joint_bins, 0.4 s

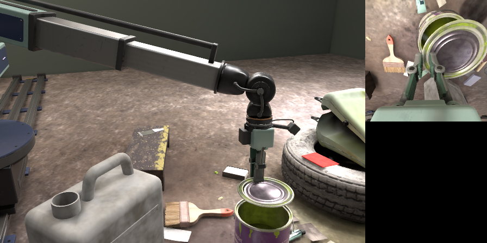R joints 33 77 220 220 -4 -76 -24, 785 -493 228, -1 -7 -100, -15 -99 7, 13. Torso joints 161. Base. Camera 363 -1138 654, 30 89 -35, 94 -33 -1

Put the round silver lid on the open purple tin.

127 120 131 131 128 135 129 23 128 128 128 128
